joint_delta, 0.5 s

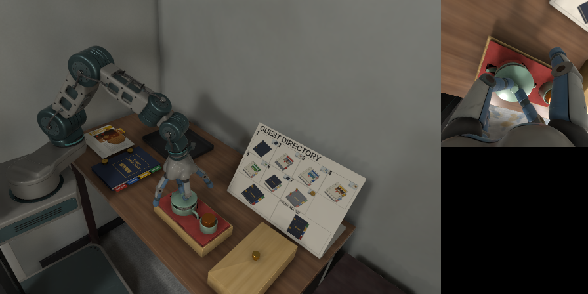R joints -29 89 29 97 -1 48 47, 428 -301 893, 6 -10 -99, -29 -95 7, 11, tips 0 -15 156, 97 0 156, 0 15 156, -97 0 156. Torso joints 567. Base. Camera -27 -922 1651, 57 58 -59, 75 -66 7

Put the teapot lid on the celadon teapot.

R479503505519525460498489t500517490i501500500m500470479r499500500 B500500500
